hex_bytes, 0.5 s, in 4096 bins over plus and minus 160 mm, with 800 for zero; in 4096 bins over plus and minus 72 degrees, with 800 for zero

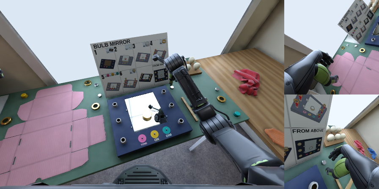R 183 502 493, 0 100 -1, 63 1 78, 31, tips 15 23 125, 24 70 126, 6 70 125, -10 40 66, -21 39 59. L -480 269 265, 1 100 1, -19 1 -98, 45, tips 15 -17 124, 21 -77 125, 4 -77 125, -12 -78 122, -27 -80 109. Base. Head 0 52. Camera 578, 0 79 62, 100 0 0

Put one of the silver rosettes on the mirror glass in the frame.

83589196E7FD7FF8B5ABD80080080080080080080080080080080080080080080080080080080080080086D800800800800800800800800800800800800800800800800800800800800
